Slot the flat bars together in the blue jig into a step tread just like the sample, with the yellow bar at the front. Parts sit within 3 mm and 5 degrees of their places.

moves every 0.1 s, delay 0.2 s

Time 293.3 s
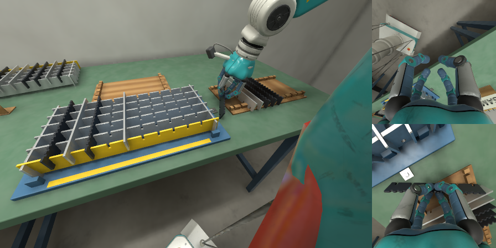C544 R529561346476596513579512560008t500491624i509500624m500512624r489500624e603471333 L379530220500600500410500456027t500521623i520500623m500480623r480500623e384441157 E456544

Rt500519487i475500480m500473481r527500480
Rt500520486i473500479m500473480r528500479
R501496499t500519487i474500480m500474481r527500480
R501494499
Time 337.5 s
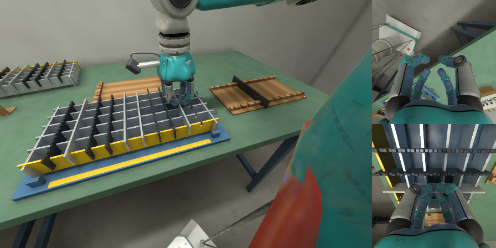C544 R493555323499600501544499590003t500492622i508500623m500508623r492500622e562494345 L379531220500600500410500456027t500521623i520500623m500480623r480500623e384441157 E456544

Rt500498500i503500500m500502500r498500500
Rt500497499i503500499m500503499r497500499
hold
hold
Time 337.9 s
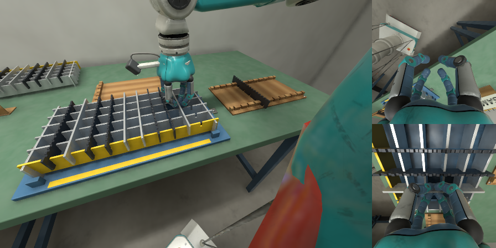C544 R493555324500600500544500590008t500490623i510500623m500511624r490500623e562494345 L379531220500600500410500456027t500521623i520500623m500480623r480500623e384441157 E456544

R501496499t500491501i508500500m500509500r492500500
R501494499t500494502i504500501m500507501r495500501
R500490499t500494502
R502486500t500496502m500502501r499500501
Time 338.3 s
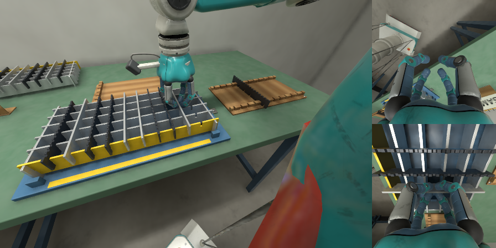C544 R493555324500600500544500590012t500487621i513500622m500513622r487500622e562494345 L379531220500600500410500456027t500521623i520500623m500480623r480500623e384441157 E456544

R514484507t500499500m500499500r501500500
R527486515t500502500m500498500r501500500
R540489521
R548492526
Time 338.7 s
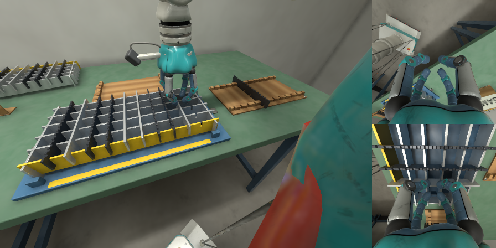C544 R495550325500600500544500590024t500481624i516500623m500518623r483500623e565491346 L379531220500600500410500456027t500521623i520500623m500480623r480500623e384441157 E456544

R553495528
R554496529500500499500
R555497529
R554499529
